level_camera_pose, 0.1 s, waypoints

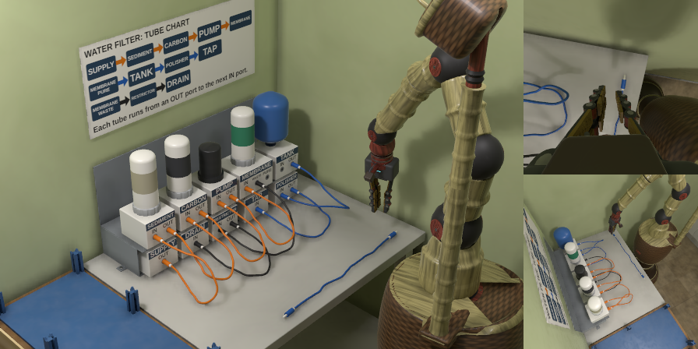R 365 1304 2068, 8 99 14, 85 0 -52, 20. Camera 1418, 0 50 87, 100 0 0
R591826767508599514585500448020

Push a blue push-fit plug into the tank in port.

R598830768511599513580499440020
